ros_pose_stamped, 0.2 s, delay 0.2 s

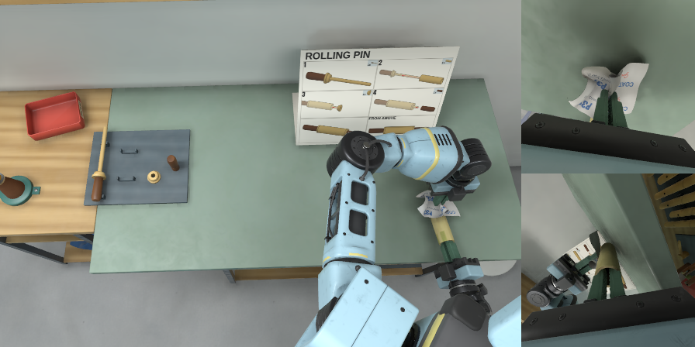R 420 113 42, 71 68 -19, -37 13 -92, 7. L 498 183 55, -14 -15 -98, 69 -73 1, 3. Base. Camera -76 362 1097, 29 23 -93, 63 -78 0
right_pose: {position: {x: 0.4198, y: 0.1131, z: 0.0422}, orientation: {x: -0.644, y: 0.424, z: -0.144, w: 0.621}}
right_gripper: {position: 0.0070}
left_pose: {position: {x: 0.4982, y: 0.1834, z: 0.0549}, orientation: {x: 0.925, y: 0.367, z: -0.091, w: 0.043}}
left_gripper: {position: 0.0033}
base: {forward: 0.0000, left: 0.0000, turn_left: 0.000}

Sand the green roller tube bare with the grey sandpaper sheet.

right_pose: {position: {x: 0.4214, y: 0.1121, z: 0.0419}, orientation: {x: -0.629, y: 0.443, z: -0.127, w: 0.626}}
right_gripper: {position: 0.0220}
left_pose: {position: {x: 0.4443, y: 0.1357, z: 0.0625}, orientation: {x: 0.925, y: 0.368, z: -0.090, w: 0.039}}
left_gripper: {position: 0.0062}
base: {forward: 0.0000, left: 0.0001, turn_left: 0.000}
